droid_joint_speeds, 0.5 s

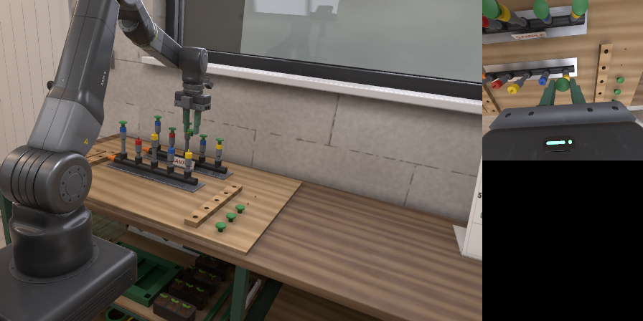R joints -8 36 74 0 71 9, 597 13 205, 0 -1 -100, -1 -100 1, 27. Torso joints 478. Base. Camera -348 -562 508, 87 36 -34, 41 -91 10

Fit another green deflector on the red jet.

[-0.44, 0.00, -0.07, 0.00, 0.07, 0.44, 0.79, 0.000, 0.000, 0.000, 0.000]
